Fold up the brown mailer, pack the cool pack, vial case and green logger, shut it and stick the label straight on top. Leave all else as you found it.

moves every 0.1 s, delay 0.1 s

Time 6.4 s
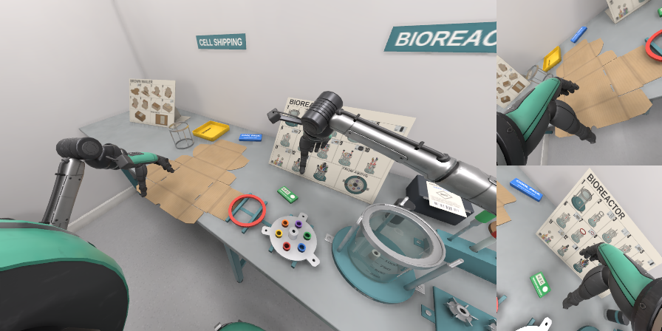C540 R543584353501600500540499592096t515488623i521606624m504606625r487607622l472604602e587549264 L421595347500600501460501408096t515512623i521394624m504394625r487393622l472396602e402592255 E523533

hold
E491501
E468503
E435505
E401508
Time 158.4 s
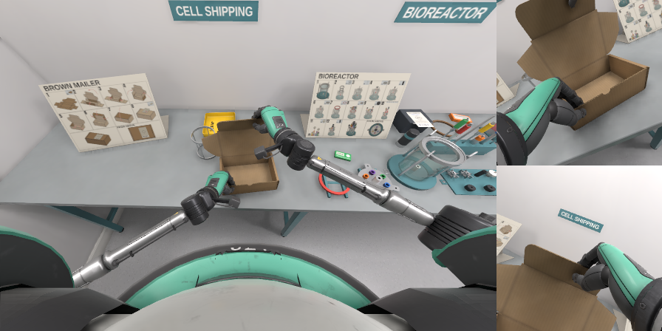C556 R508596360457567561490429570000t515539624i520553625m504552624r487549622l472551609e600582263 L487643322532592523499524403000t515462624i519448626m504450623r487451622l465449610e405591235 E500554

R499508507507501502500t501519492r501496498l502498499
R499515512515501503500e474531478
R499519511515502503500
R501521510512502502500e469527478
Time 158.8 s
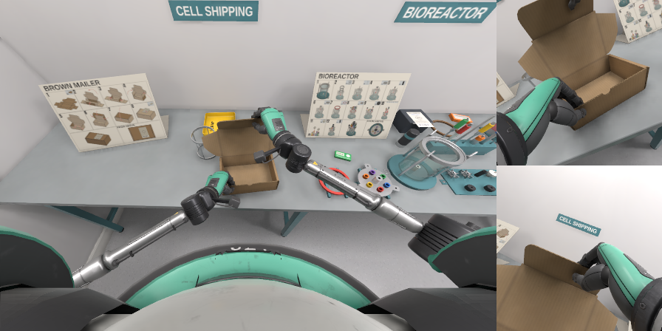C556 R508597363456558568491421561000t515540624i520554625m504552624r488550622l473552609e596588259 L487643322532592523499524403000t515462624i519448626m504450623r487451622l465449610e405591235 E500554

R501524509511502501500t500517494m501494498e476516489
R501528509513502502500e488504507
R501530509516501503500e493496521
R501532511517500503500i501491497m500494497r501493496l500498499
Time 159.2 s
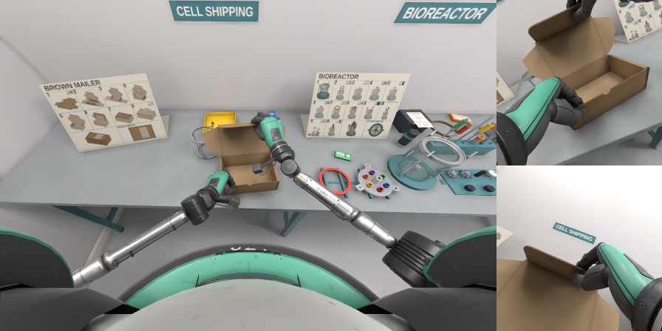C556 R508605367456540581494409541000t515539624i520552625m505553625r487552623l473552609e586593259 L487643322532592523498524403000t515462624i519448626m504450623r487451622l465449610e405591235 E500554

R501528509514500503500
R502511497502500501500
R503494485489501499500t502519492i499493497
R504485479483501499500
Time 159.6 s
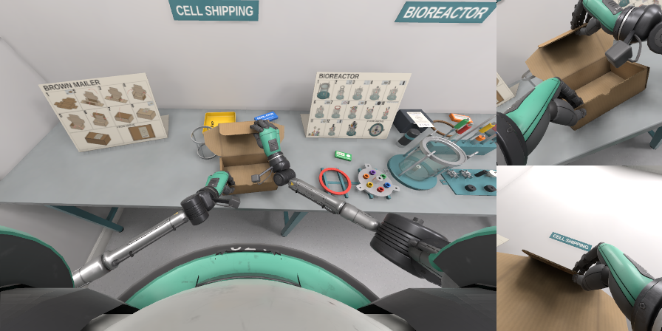C556 R508611368455526585496404527000t514539624i522552625m504553625r487554623l473552609e584593263 L487643322532592522499524403000t515462624i519449626m504450623r487451622l465449610e405591235 E500554

R504484479483500499500
R503487481484500499500
R503490482486500499500
R504489481487500500500
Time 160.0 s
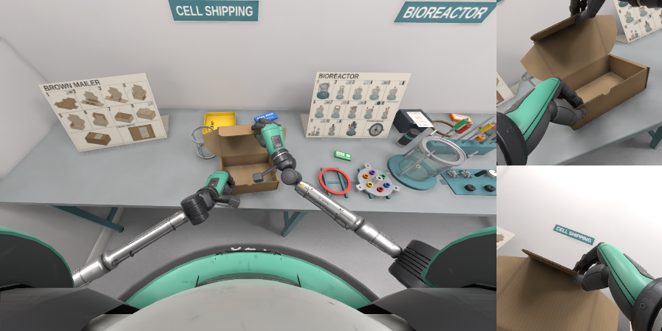C556 R509604359457545578493412547000t515538624i521551625m504553625r487553622l473551609e588596248 L487643322532592523498524403000t515462624i519449626m504450623r487451622l465449610e405591235 E500554

R504488479486500500500i500494498l499499500
R503494484488500499500
R501499493493500499500
hold
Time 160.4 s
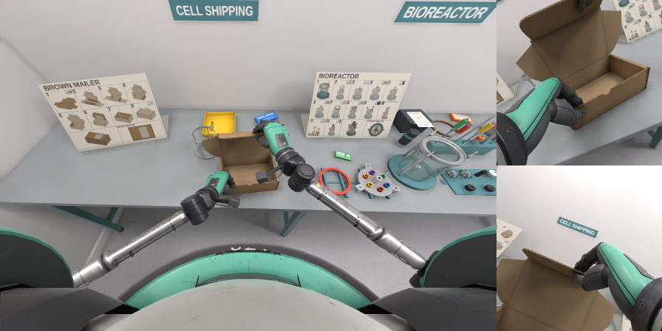C556 R510600350457559568492422562000t515538624i521551625m504552624r487552622l472551609e596592245 L487643322532592522498524403000t515462624i519449626m504450623r487451622l464449610e405591235 E500554

R500501501
Rr501494497l500499500 Lt496484494m500503499r500501500l508502499
Rt501509497i500497499m500497499r501497499 L499505500t498492498i500506498m500501500l503501500
R501500500t500499500i500501500m500501500r500501500l500501500 L499503500t500501500i500499500m501500500r500500499l500499500
R501500499 L499502500m500499500r500499500
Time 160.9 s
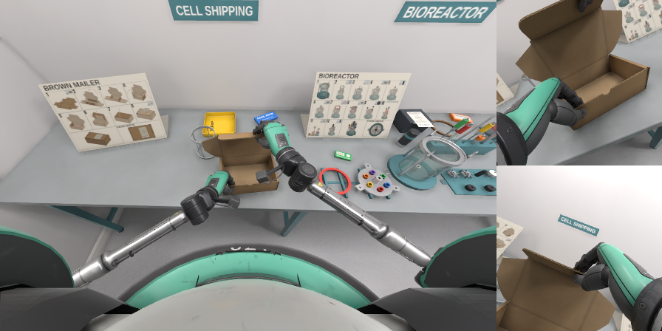C556 R510600350457561567491423564000t515538624i521551625m504552624r487552622l472551609e597591246 L487643322532592522498524403000t515462624i519448626m504450623r487451622l464449610e405591235 E500554

R501499499t500499500i500502500m500502500r500502500 L499500500t500502500i500499500m500498500r500498500l500498500
R505493494t500499500i500502500m500502500r500502500l499503500 L499493499t499502500i500498500m499498500r500497500l502498500
R509485486t500497500i500504500m500504500r500503500l500504500 L500483497t500503500i499497500m500497500r500496500l503496500
R512479481t500492500i500512500m500510500r500507499l499512500 L501475496t500509500i500488500m500490501r499483501l506487500
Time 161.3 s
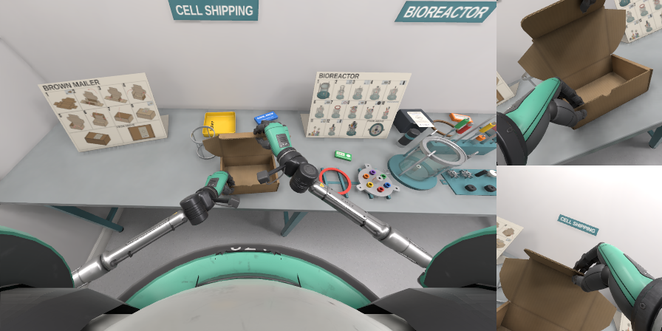C556 R511599348457561567492424564003t515536625i522554625m504554625r487554622l472552609e599590245 L487642321533592522499523403003t515465624i519447626m504448623r487449622l463446610e404591234 E500554

R512478480t500487500i500516500m500513500r501512500l500515500 L500473495t500512500i501485501m500487502r499480499l510480499
R509484485i500514500m500513501r500515500l500517500 L500480497t500508500i502487500m500487502r500481498l513482498
R504493493r500510500 L500491499i502494499m500490501r501487497l515489498
Rr500506500 Lm500495500l514494498
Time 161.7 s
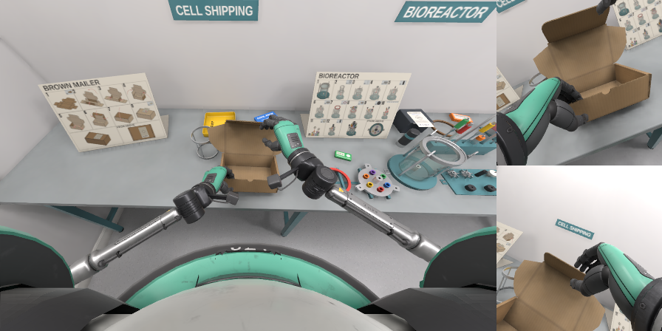C556 R516591341457561567492424564028t515525625i522569625m504567625r488566622l472568609e606585241 L487632320533592522499524403026t515475624i520432627m504435625r488429621l465428609e401589235 E500554

Rm500502500 Lm500498500r500497500l513496498
Rr500501500 Lr498500500l514497498
R500499500 Lr497499500l512497499
Lr496500501
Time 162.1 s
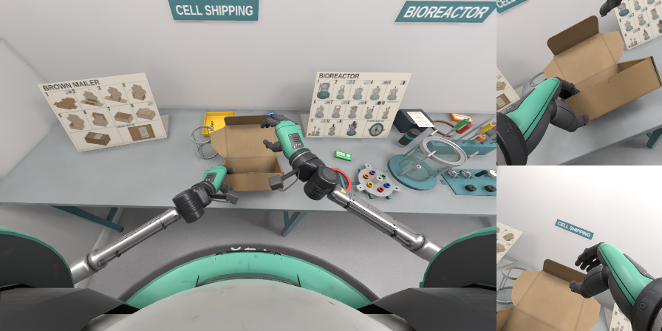C556 R516591340457561567492424564034t515522625i522571625m504571625r488572622l472573609e607585240 L487632320533592522499523403031t515476624i521429625m504430625r491424620l470424608e401589235 E500554

L501499499i500503499r495501501l511497499
Lr495502501l510499499
L500499499i500504500r495504501l512499499
Li500504500r495505501
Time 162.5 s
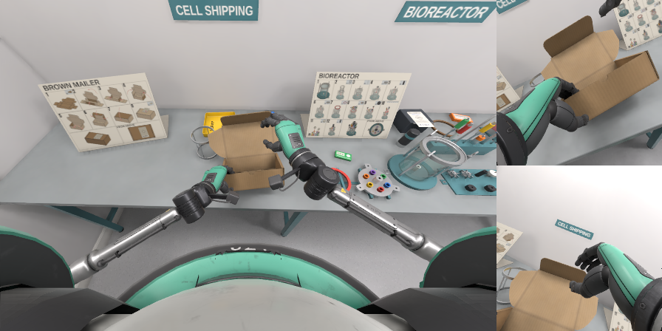C556 R516590340457561567492424564034t515522625i522571625m504572625r487572622l472573609e607585241 L487632320533592522499523403031t515476624i521429625m504430625r491424620l471426609e402589235 E500554

Lr495506501l513498499
Li500505500r495506501
Lr495506501
Lr494505500
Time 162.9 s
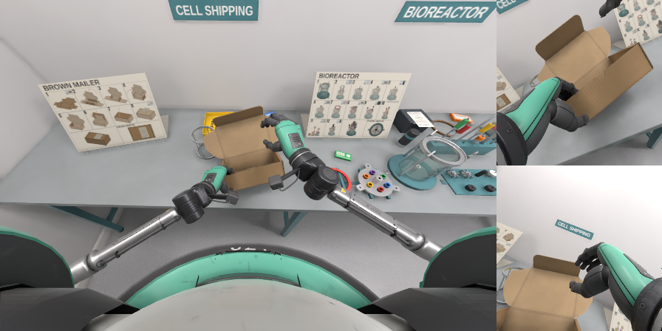C556 R516590340457561567492424564034t515522625i522571625m504572625r487572622l472573609e607585241 L487632319533592522499523403030t515476624i521430626m504431625r490429622l472431609e401589234 E500554

Li500504499r494505499l510494499
Ll512492498
Ll512491498
Lr495505498l512490498
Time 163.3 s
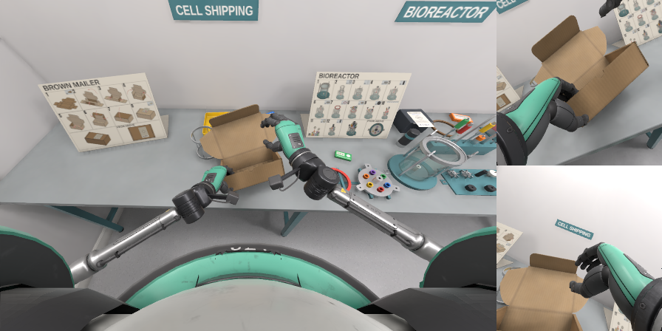C556 R516590340457561567492424564034t515522625i522571625m504572625r487572622l472573609e607585241 L487632319533592522499523403030t515476624i521431625m504430625r489430623l472433609e401589234 E500554

Ll511489499
Lr494505498l508490499
Ll509489499
Lr494506498l509490499
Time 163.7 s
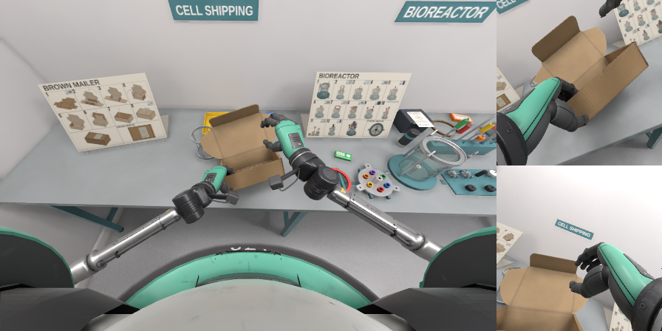C556 R516590340457561567492424564034t515522625i522571625m504572625r487572622l472573609e607585241 L487632319533592522499523403030t515476624i521431625m504430625r489429622l471432609e401589234 E500554

Ll508490500
L500500500r495506498l508489500
R501506492496500498500 L500504500l507489500
R502514483491500496500 L500508501i500502500l507489500
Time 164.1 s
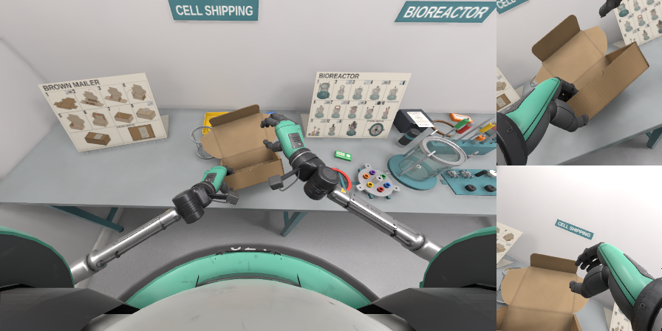C556 R516590340457561567492424564034t515522625i522571625m504572625r487572622l472573609e607585241 L487632319533592522499523403029t515476624i521431625m504430625r487429622l469431609e401589234 E500554

R502518477488500496500 L500510501r496507497
R503519477488501495500 L501510501r497508498l507490499
R502520482487501495500 L500511501r498508498l507491499e502501501
R500521490487501495500 L500511502r498509498l507492499
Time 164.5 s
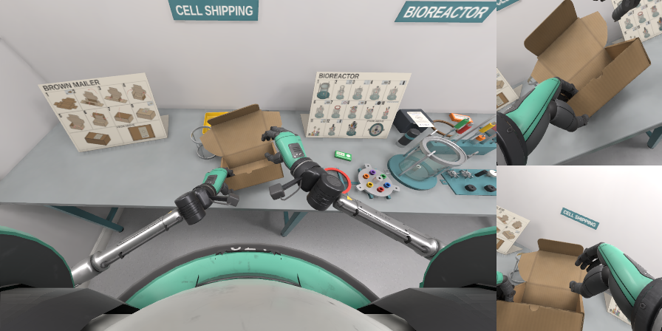C556 R517598331462573557488435575034t515522625i522572625m504572625r487572622l472573609e611581240 L487636320533592522499524403029t515476624i521432625m504430625r485428621l467429610e402590234 E500554

R498522496487500495500 L499511503i500499500l507493499
R497523497488500495500 L500511502i500498500l508494499
R497522498488501494500e496501514 L500511501r499507499
R498521498488501494500e495502515 L500510501r500506499l509495500
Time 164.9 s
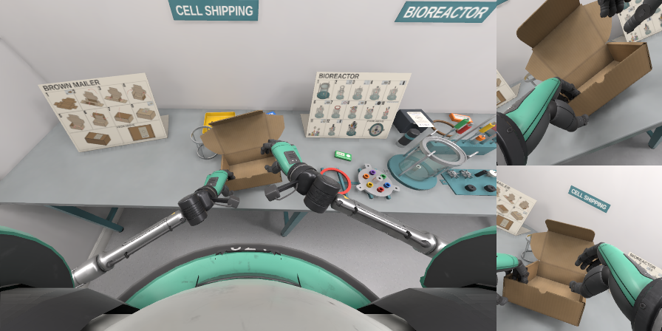C556 R517608328468585543485451586034t515522625i522572625m504572625r487572622l472573609e611580243 L487641321533592522499524403029t515476624i521432625m504430625r485431621l466427609e404590234 E500554

R498514498492500497500 L500507501l509496500
R499506499496500499500 Lr500505500
Lr499504500l509497500
Lr499503500l510497500
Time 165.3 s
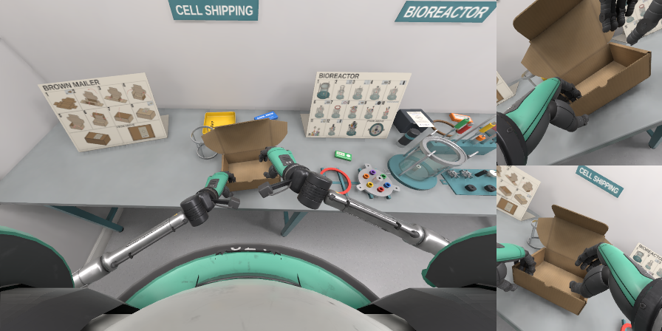C556 R516615327473591532483463591034t515522625i522572625m504572625r487572622l472573609e609581247 L487643321533592522499524403030t515476624i521431625m504430625r486433621l466427609e405591234 E500554

Ll510498500
Lr499503500l510498499
Lr499502500
R500499501 Ll510499499
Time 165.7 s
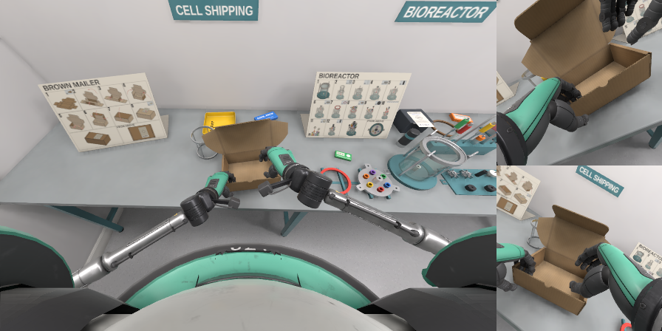C556 R516615327473591532483463591034t515522625i522572625m504572625r487572622l472573609e609581247 L487643321533592522499524403030t515476624i521431625m504430625r487432621l467427610e405591234 E500554

Lr499501499
Ll509500499
hold
Lr498500500l509501500
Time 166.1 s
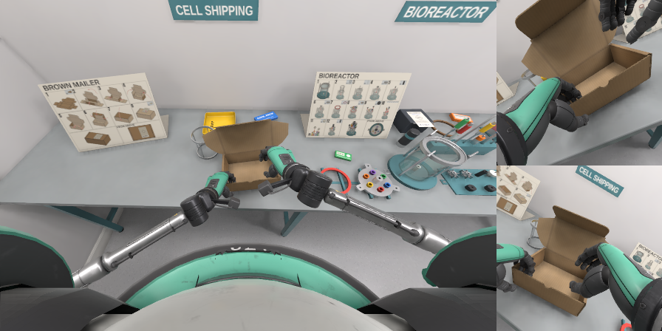C556 R516614327473591532483463591034t515522625i522572625m504572625r487572622l472573609e609581247 L487643321533592522499524403030t515476624i521431625m504430625r488432621l467427609e405591234 E500554

R500502502499500500500
R496513512493500498500 Lr498499501
R491525523487499496500 Lr498498501l510502499
R488530529484498495500
